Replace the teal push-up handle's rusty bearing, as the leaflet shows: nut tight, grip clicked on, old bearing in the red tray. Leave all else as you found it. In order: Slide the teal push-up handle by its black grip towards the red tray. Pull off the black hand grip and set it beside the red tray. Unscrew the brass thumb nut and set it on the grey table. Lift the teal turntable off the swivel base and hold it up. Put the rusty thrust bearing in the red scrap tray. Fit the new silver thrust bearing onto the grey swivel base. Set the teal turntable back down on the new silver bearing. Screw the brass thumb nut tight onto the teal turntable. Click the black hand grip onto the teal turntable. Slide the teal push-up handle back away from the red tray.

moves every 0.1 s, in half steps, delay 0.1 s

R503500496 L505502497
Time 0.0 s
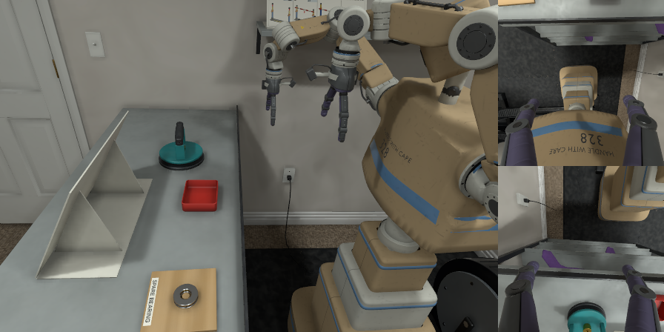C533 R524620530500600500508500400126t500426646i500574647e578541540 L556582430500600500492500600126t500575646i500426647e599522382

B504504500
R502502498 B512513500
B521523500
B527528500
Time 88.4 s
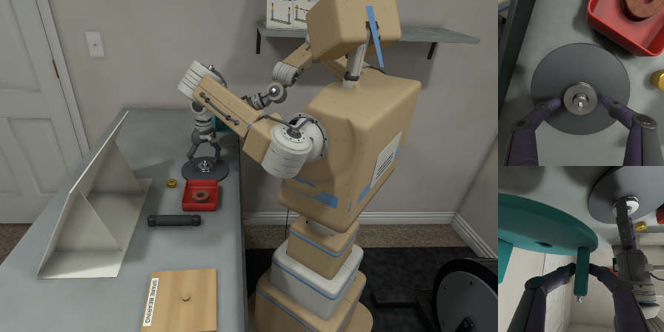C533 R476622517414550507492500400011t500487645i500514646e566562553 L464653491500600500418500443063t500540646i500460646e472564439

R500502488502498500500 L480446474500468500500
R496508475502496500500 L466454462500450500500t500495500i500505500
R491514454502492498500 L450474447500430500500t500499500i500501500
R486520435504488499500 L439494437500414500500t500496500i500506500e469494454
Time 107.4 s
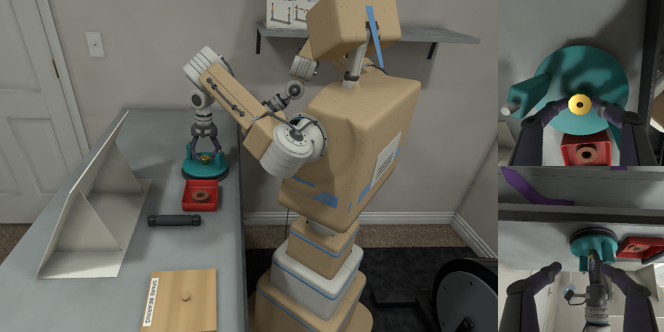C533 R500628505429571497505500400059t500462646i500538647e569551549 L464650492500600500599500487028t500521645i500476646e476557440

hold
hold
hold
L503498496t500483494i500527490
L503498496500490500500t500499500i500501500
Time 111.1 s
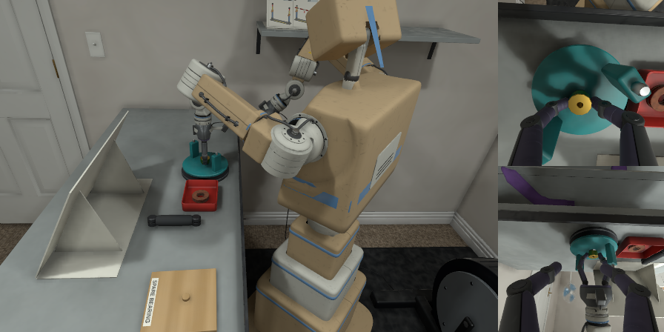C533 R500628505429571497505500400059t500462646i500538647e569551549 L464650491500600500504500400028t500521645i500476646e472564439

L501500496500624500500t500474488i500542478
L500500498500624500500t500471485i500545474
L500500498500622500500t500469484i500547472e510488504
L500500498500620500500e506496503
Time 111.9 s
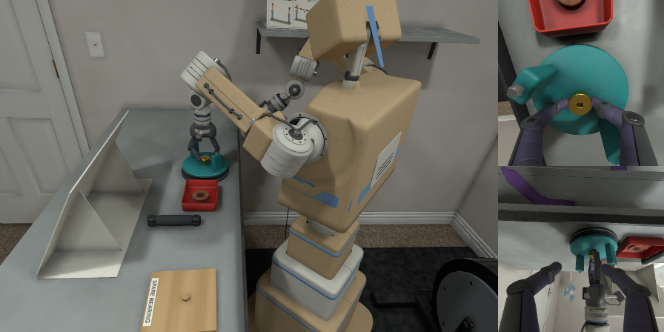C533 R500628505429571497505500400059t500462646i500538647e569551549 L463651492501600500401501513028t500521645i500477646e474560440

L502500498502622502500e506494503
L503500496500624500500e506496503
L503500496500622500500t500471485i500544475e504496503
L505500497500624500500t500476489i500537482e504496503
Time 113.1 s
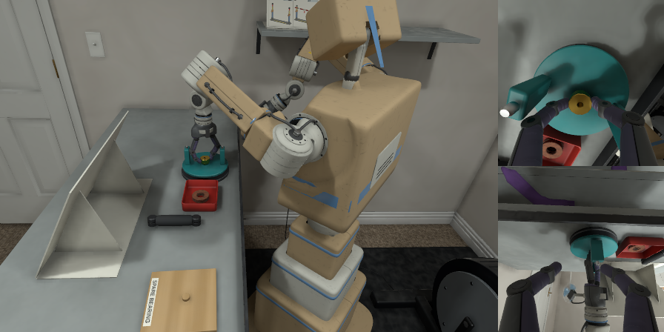C533 R500628505429571497505500400059t500462646i500538647e569551549 L464651492500600500596500528028t500522645i500477646e476558441

L503500494502574500500t500469484i500546472
L503500496500530500500
hold
L503500496500500500500
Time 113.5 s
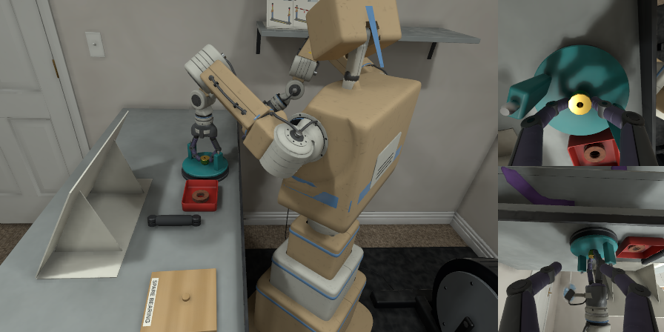C533 R500628505429571497505500400059t500462646i500538647e569551549 L464651492500600500599500485028t500521645i500477646e477556441

hold
hold
L503498496t500476489i500537481
L503498496500492500500t500491497i500514496
L503500496500450500500t500501500i500499500
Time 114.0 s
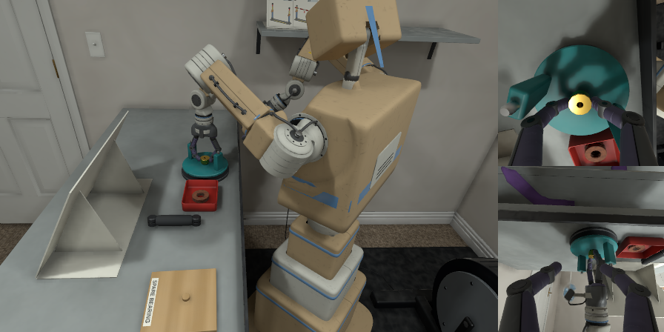C533 R500628505429571497505500400059t500462646i500538647e569551549 L464651492500600500599500485028t500522645i500476646e477556441

L502500498500404500500t500503500i500497500
L500502498500380500500t500505500i500496500
L500502498500374500500t500503500i500499500
L500502498500376500500t500503500i500499500
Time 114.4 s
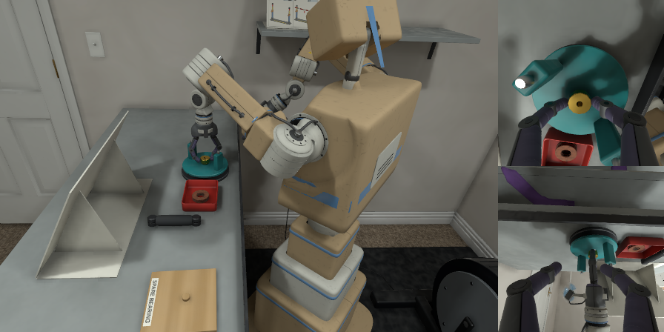C533 R500628505429571497505500400059t500462646i500538647e569551549 L464650492500600500592500539035t500525645i500473646e475559440

L500502500500376500500t500502501i500499500
L500502498500376500500t500503501
L500502498500378500500i500499500
L501502496500376500500e501506504
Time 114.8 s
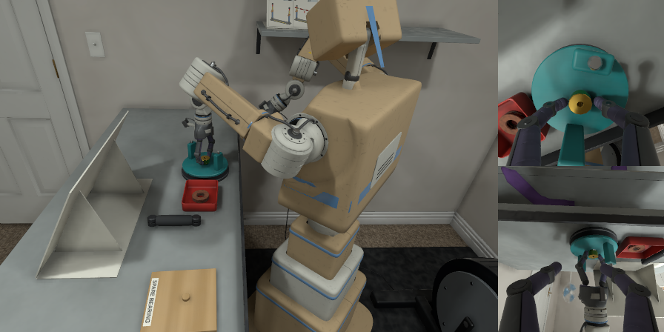C533 R500628505429571497505500400059t500462646i500538647e569551549 L464650492500600500528500596040t500528646i500472646e472565440

L501502496500376500500e504496503
L501500496500376502500e506492503
L501502496500376500500e505496505
L501502496500376500500e506492503
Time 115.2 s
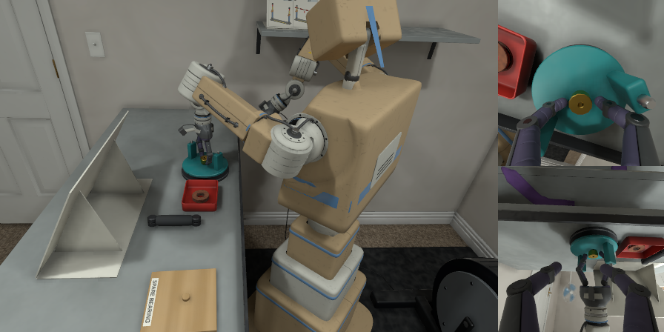C533 R500628505429571497505500400059t500462646i500538647e569551549 L464650492500600500434500576042t500529646i500471646e472566440

L501502496500378500500
L501502496500376500500t500501500e504496503
L501502494500374500500e504492501
L503500494500376500500e504490501
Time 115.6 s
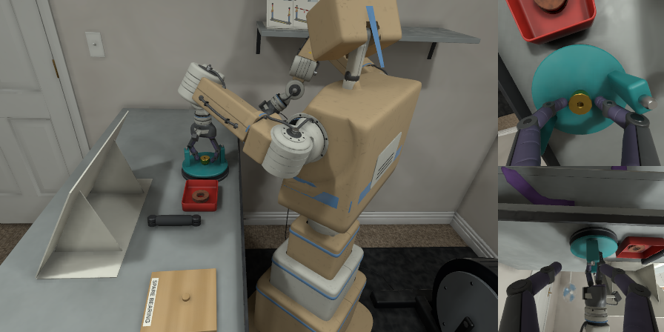C533 R500628505429571497505500400059t500462646i500538647e569551549 L463651492500600500400500509042t500530646i500471646e471566440

L503502494500376500500e502496500
L503502496500376500500e504492501
L503502496500374500500e504494501
L503500496500374500500e504492501
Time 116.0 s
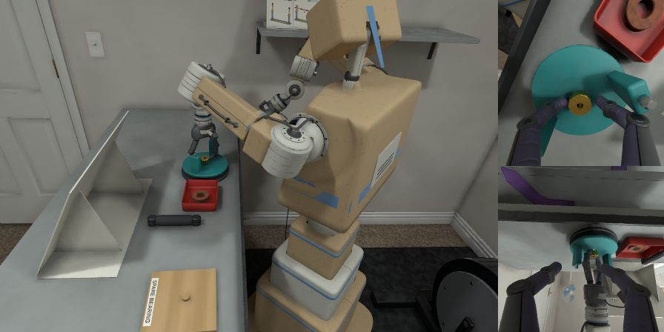C533 R500628505429571497505500400059t500462646i500538647e569551549 L464651491500600500430500429042t500530646i500471646e471566440

L503502496500374500500e504492501
L503502496500374500500e502496500
L505502497502374500500t500495500i500504500e502498502
L504502499500376500500e502498500
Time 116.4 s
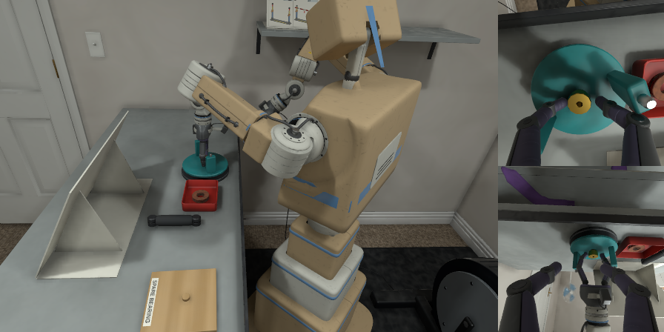C533 R500628505429571497505500400059t500462646i500538647e569551549 L464650491500600500512500401042t500530646i500471646e471566440

L504502499500384500500t500495500i500504500
L504502499500424500500t500495500i500499500
L503502496500470500500t500498500i500501500
Lt500493498i500513497
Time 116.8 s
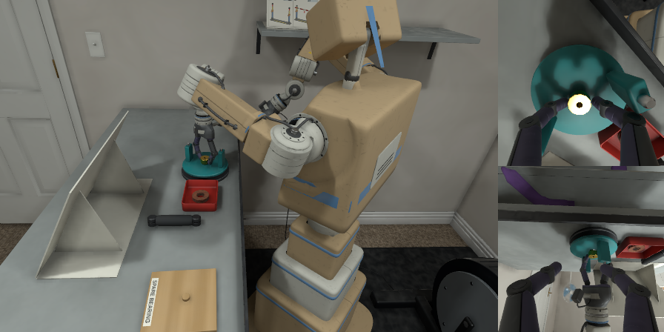C533 R500628505429571497505500400059t500462646i500538647e569551549 L464650491500600500577500437034t500524646i500473647e471568440

L501502496500508502500t500483493i500529489
L501502496500550502500t500484494i500527490e510478502
L501500496500594500500t500484494i500527490
L501500496500618500500t500482493i500529488
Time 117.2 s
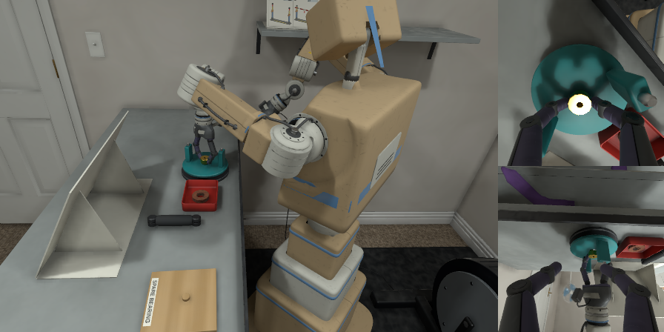C533 R500628505429571497505500400059t500462646i500538647e569551549 L464651491500600500562500421029t500522645i500475646e472565440

L501500496500622500500t500479491i500534485
L501500496500624500500t500476489i500538481
L501500496500624500500t500473486i500542477
L500500498500626500500t500470484i500546473
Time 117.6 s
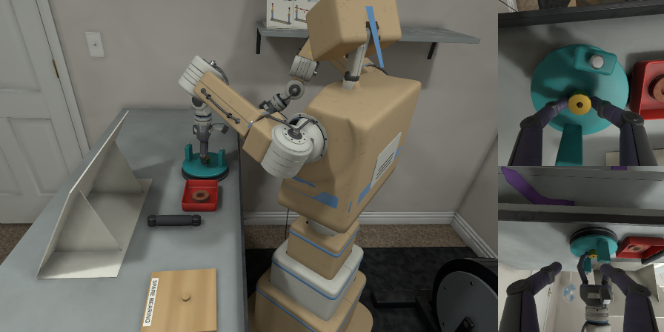C533 R500628505429571497505500400059t500462646i500538647e569551549 L464651491500600500491500400029t500521645i500476646e473562440

L500500498500624500500t500470484i500547472e508490503
L502500498500626500500e504498503
L502500498500624500500e504498503
L502500498500624500500e506496503
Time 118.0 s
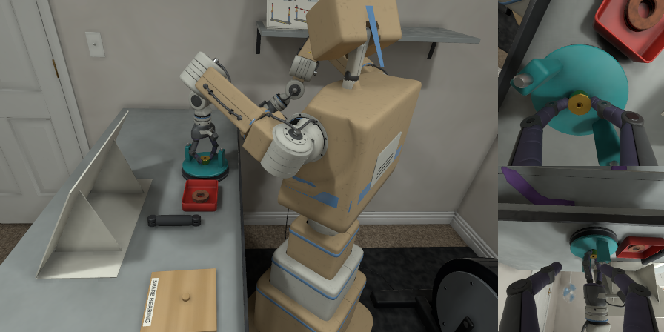C533 R500628505429571497505500400059t500462646i500538647e569551549 L463651491500600500411500454028t500521645i500476646e474561440

L502500498500626500500
L502500498500626500500e508494503
L505500497500624500500e506496503
L505500497500626500500e504498503
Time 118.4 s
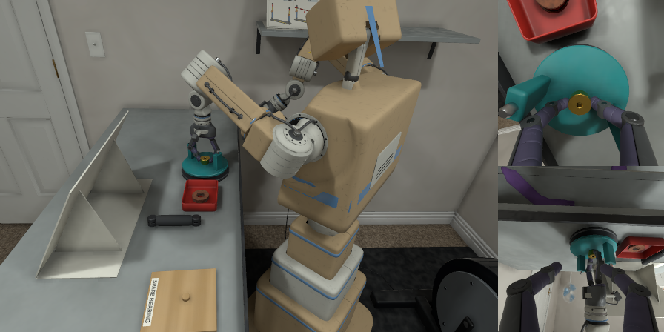C533 R500628505429571497505500400059t500462646i500538647e569551549 L463651492500600500408500539028t500521645i500476646e474561440

L503500496500626500500e506494503
L503500496500626500500e506494503
L505500497500626502500e506496503
L505500497500626502500e504496501
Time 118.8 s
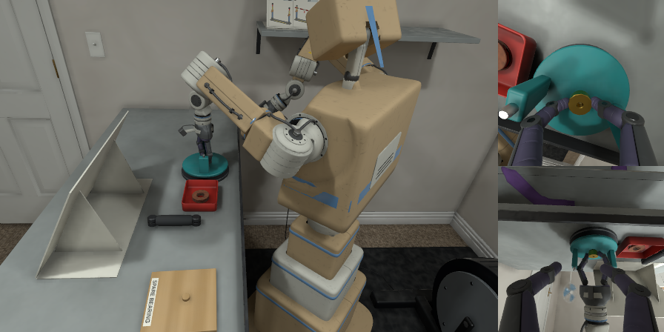C533 R500628505429571497505500400059t500462646i500538647e569551549 L464651492501600500462500592028t500521645i500477646e474560440

L503500496500624500500e504494501
L503500496500626500500e504494501
L503500494500626500500e504494501
L503500494500624500500e504494501
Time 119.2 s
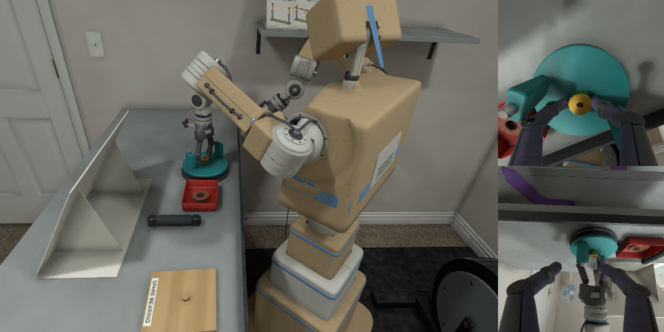C533 R500628505429571497505500400059t500462646i500538647e569551549 L464651492500600500549500587028t500521645i500477646e475560441

L503500494500626500500e504492501
L503500494500624500500
L503500494500616500500
L503500496500574500500
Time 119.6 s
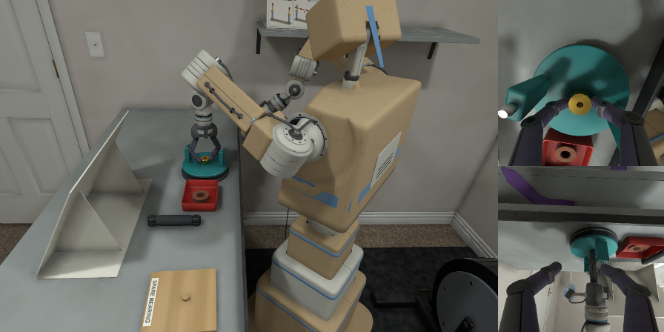C533 R500628505429571497505500400059t500462646i500538647e569551549 L464651492500600500598500518028t500521645i500476646e475559440

L501500496500530500500
hold
hold
L503498496t500476489i500537481
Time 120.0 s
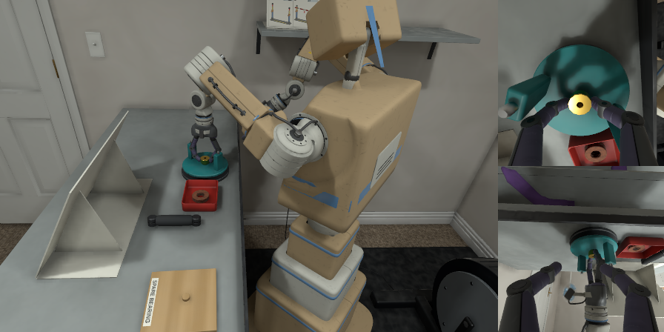C533 R500628505429571497505500400059t500462646i500538647e569551549 L464651492500600499599500484028t500521645i500476646e476558441

L503498496502490500500t500492497i500514496
L502498498502450500500t500501500i500499500
L502500498500404500500t500503500i500498500
L500502498500382500500t500504500i500496500
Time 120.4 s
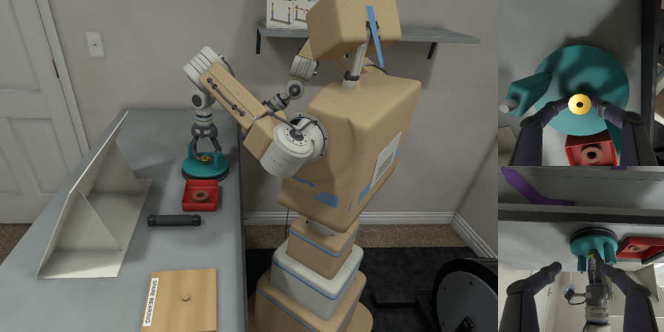C533 R500628505429571497505500400059t500462646i500538647e569551549 L464651492500600500600500507032t500523645i500474646e475559440

L500502498500376500500i500499500
L500502498500376500500t500503500i500498500
L500502498500374500500t500503501
L500502498500378500500t500503501
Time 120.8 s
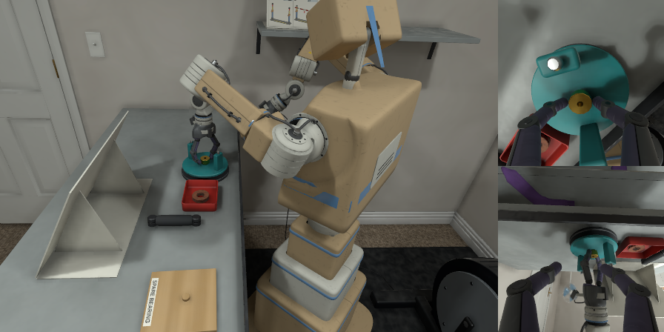C533 R500628505429571497505500400059t500462646i500538647e569551549 L464651492500600500566500575038t500527645i500472646e473563440

L500502498500378500500e499512504
L501502496500374500500e503502505
L500502498500376500500t500501500e506492503
L500502498500376500500e506492503
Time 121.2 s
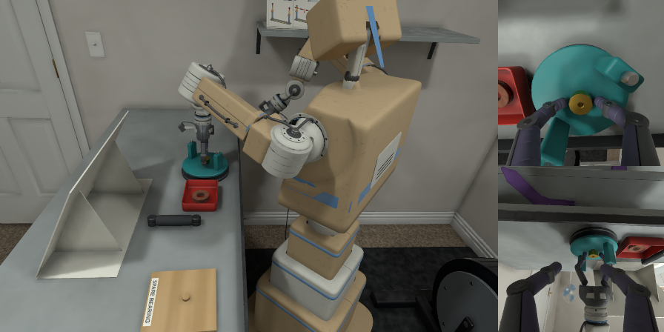C533 R500628505429571497505500400059t500462646i500538647e569551549 L464651492500600500473500596041t500529646i500471646e472566440

L501502496500378500500e506492503
L501502494500374500500
L501500494500374500500e504496503
L501500494500374500500e506490503
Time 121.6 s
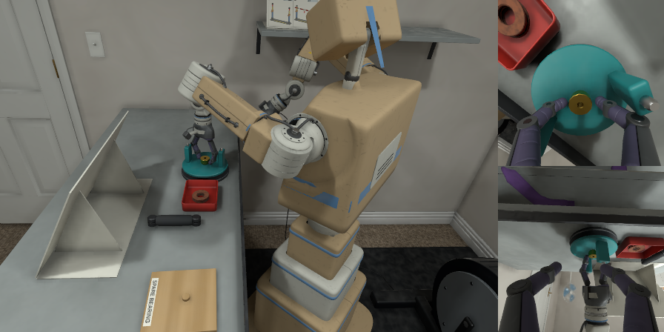C533 R500628505429571497505500400059t500462646i500538647e569551549 L464651492500600500409500541042t500530646i500471646e471567440

L503502496500376500500e506492503
L501502496500374500500e504496503
L501502494500374500500e504494503
L503500494500376500500e504490501
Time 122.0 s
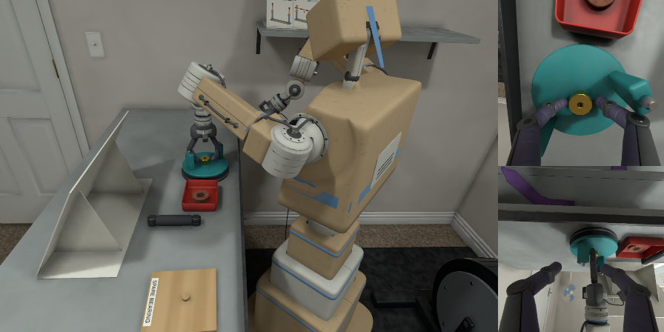C533 R500628505429571497505500400059t500462646i500538647e569551549 L463651491500600500406500465042t500530646i500471646e471566440

L503502496500376500500e504494501
L505502497500374500500e504494501
L505502497500376500500e502496500
L505502497500376500500e502496500
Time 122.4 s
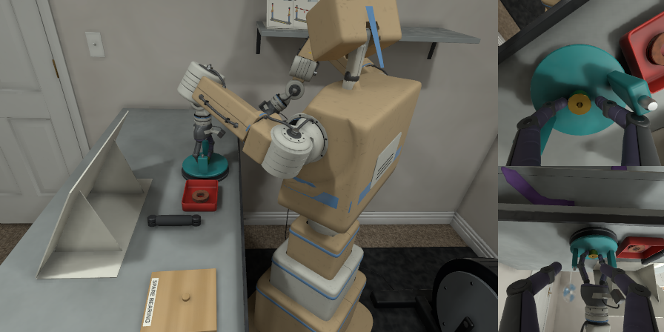C533 R500628505429571497505500400059t500462646i500538647e569551549 L464651491500600500468500405042t500530646i500471646e471566440

L502502498500374500500t500495500i500504500e504494501
L502500498500378500500
L504500499500386500500i500504500
L504502499500424500500t500495500i500499500e502502502
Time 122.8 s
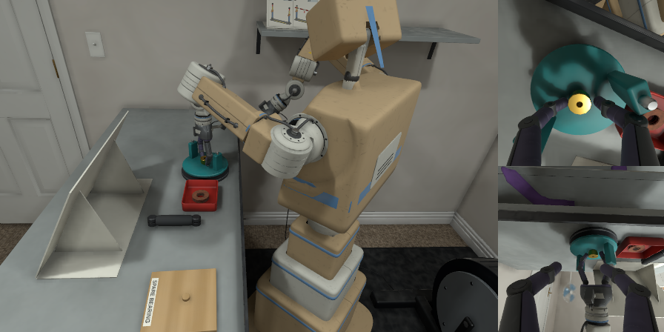C533 R500628505429571497505500400059t500462646i500538647e569551549 L464651491500600500553500415036t500526646i500473646e471567440

L503504496500468502500t500499500i500501500
Lt500492497i500514496
L503502496500508500500t500481493i500530489
L501502496500550500500t500484494i500527490
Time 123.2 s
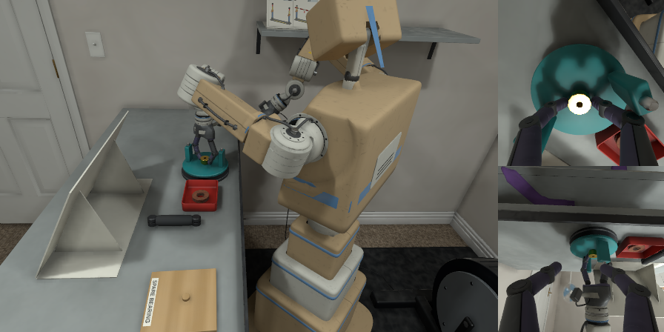C533 R500628505429571497505500400059t500462646i500538647e569551549 L464651491500600500578500437030t500522645i500475646e471568440

L501500496500594500500i500525491
L501500496500618500500t500486495
L501500496500620500500t500482493i500529488
L501500496500622500500t500479491i500534485e516468503
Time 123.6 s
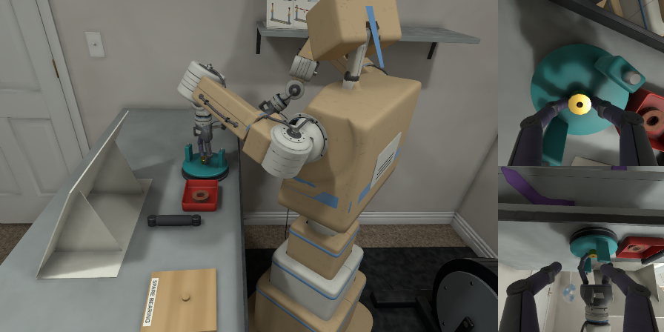C533 R500628505429571497505500400059t500462646i500538647e569551549 L464651491500600500535500406029t500521645i500476646e472565440

L500500498500624500500t500475489i500539481
L502500498500624500500t500472487i500543477
L502500498500622500500t500470484i500546473e508488501
L501500496500622500500t500468483i500548471
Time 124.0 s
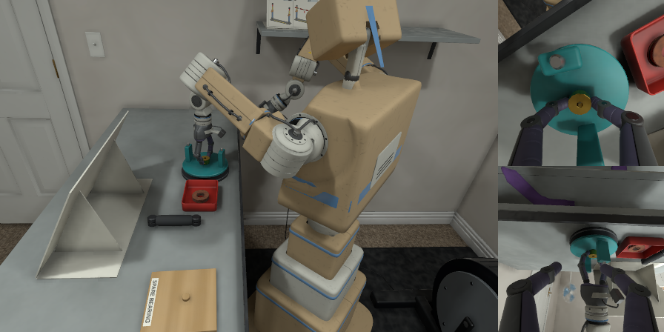C533 R500628505429571497505500400059t500462646i500538647e569551549 L464651491500600500451500413028t500521645i500476646e474561440

L502500498500624500500e504498503
L502500498500624500500
L502500498500622500500e504500503
L503500496500622500500e504498503
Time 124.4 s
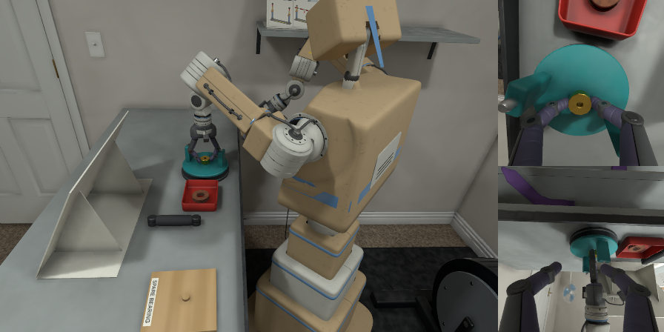C533 R500628505429571497505500400059t500462646i500538647e569551549 L463651492500600500400500493028t500521645i500477646e474560440

L503500496500622500500e503500505
L502500498500620500500e505498505
L503500496500624500500
L503500496500624500500e508492503
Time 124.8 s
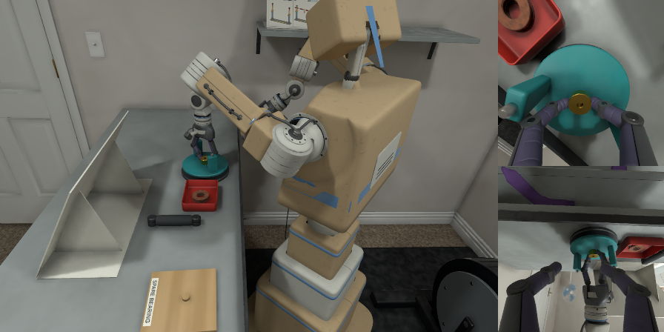C533 R500628505429571497505500400059t500462646i500538647e569551549 L464651492500600500422500563028t500521645i500477646e474561440

L503500496500620502500t500471485i500543475e504498503
L503500496500620500500t500468483i500547471e504498503
L503500496500622500500e504498503
L503500496500624500500e504496501
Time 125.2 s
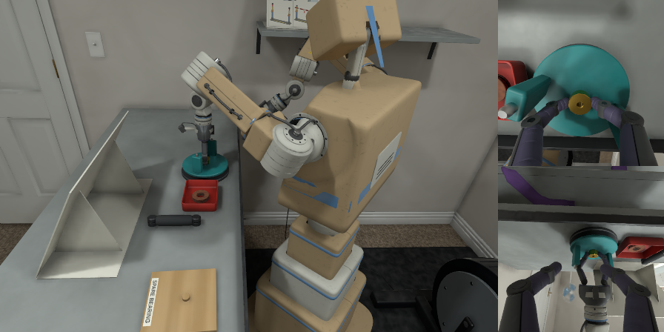C533 R500628505429571497505500400059t500462646i500538647e569551549 L464651492500600500498500600028t500521645i500477646e474561441

L503500496500622500500e504494501
L503500496500622500500t500470485i500544474
L503500496500620500500t500473487i500541478e506490501
L503500494502600500500t500476489i500537482
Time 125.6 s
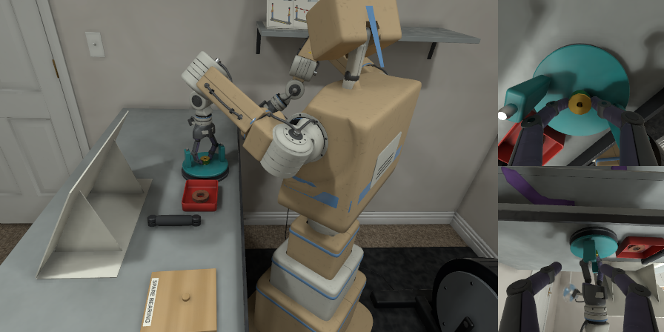C533 R500628505429571497505500400059t500462646i500538647e569551549 L464651492500600500576500565028t500521645i500477646e475560441

L501500496502578500500t500482493i500529488
L503500496500568500500t500484494i500526490
L503500496500562500500t500480492i500531487
L503500496500540500500t500476490i500536483
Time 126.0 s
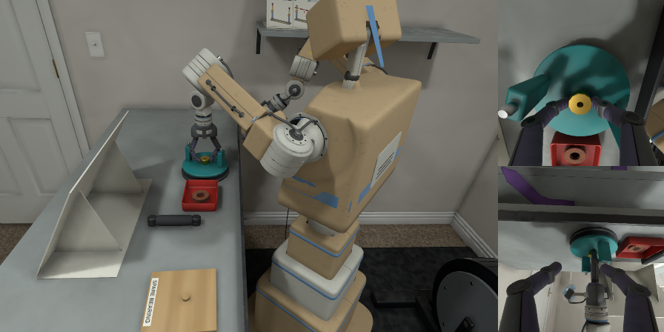C533 R500628505429571497505500400059t500462646i500538647e569551549 L464651492500600500600500509029t500522645i500476646e476558441

Lt500473488i500540479
Lt500470485i500544475
Lt500468483i500548471
Lt500475488i500538480
Lt500491497i500514496
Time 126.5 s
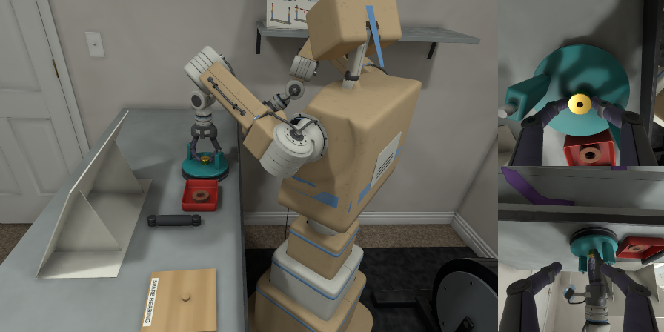C533 R500628505429571497505500400059t500462646i500538647e569551549 L464651491500600500600500492028t500521645i500476646e476557441

Lt500501500i500499500
Lt500503500i500497500
Lt500505500i500496500
L500500498t500507501i500496500
L500498498t500508501i500496500
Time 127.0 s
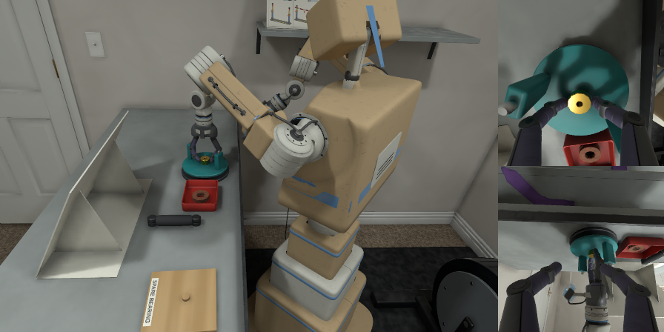C533 R500628505429571497505500400059t500462646i500538647e569551549 L464651491500600500600500492035t500524645i500473647e476557441

L500490498t500507501i500498500
L503476496
L503450496t500501500i500501500
L501428494t500501500i500498500
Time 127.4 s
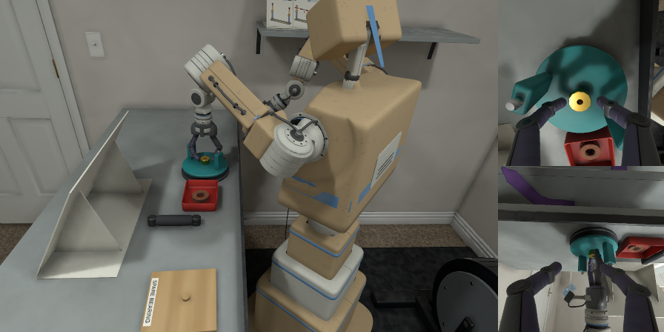C533 R500628505429571497505500400059t500462646i500538647e569551549 L464647491500600500600500492047t500533646i500469647e477554439

L499416484500492500500
L497422467500480500500t500500499
L491444442500462500500t500499500
L485468419500448500500
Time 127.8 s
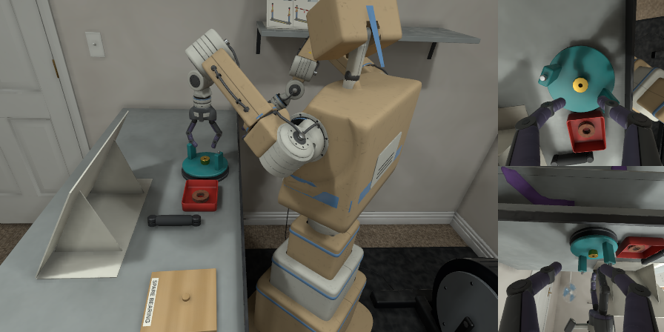C533 R500628505429571497505500400059t500462646i500538647e569551549 L464632489500600500600500498049t500534646i500468647e478546435

L480494399498434500500
L479512389498428500500
L480526385498424500500
L480532385500424500500
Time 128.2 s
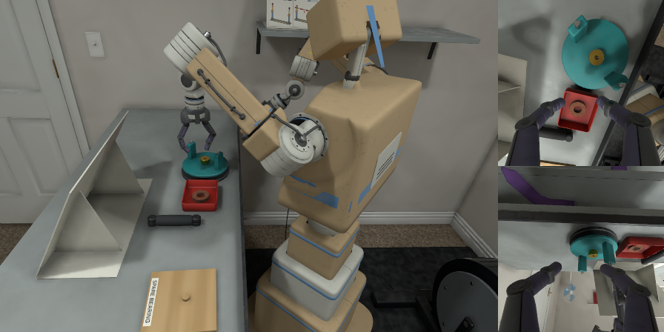C533 R500628505429571497505500400059t500462646i500538647e569551549 L460629470500600500591500540048t500533646i500468647e469542417

L480534387498426500500
L480536385498424500500
L482536388498424500500
L482536388500426500500
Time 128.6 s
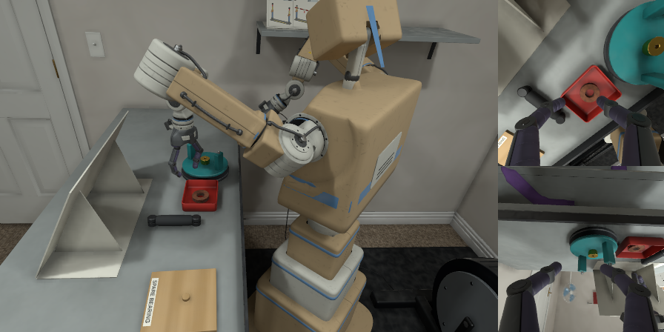C533 R500628505429571497505500400059t500462646i500538647e569551549 L455637443500600500552500586048t500532646i500468647e459549390

L482534396500432500500t500501500
L485532404498436500500
L487524427498448500500e508518440
L492518448498464500500
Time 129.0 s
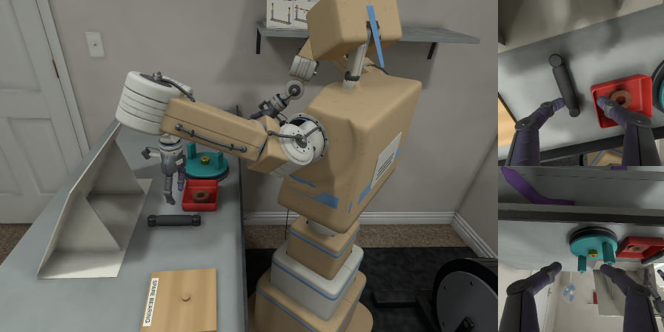C533 R500628504429571497505500400059t500462646i500538647e569551549 L451642424500600501511499599049t500533646i500468647e458555374

L498510473498482502500
L502504490498494502500
hold
hold
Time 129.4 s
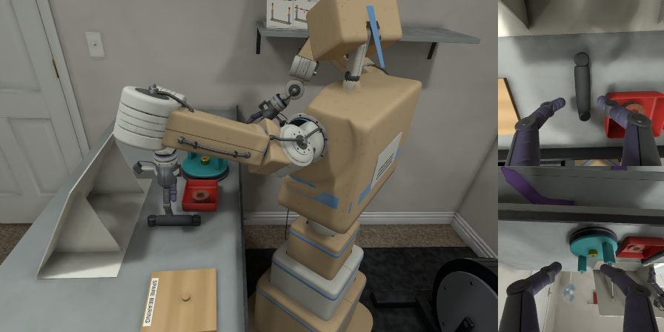C533 R500628505429571497505500400059t500462646i500538647e569551549 L450645417500600500494500600049t500533646i500468647e459558368

hold
hold
L504500503
L503500505
hold
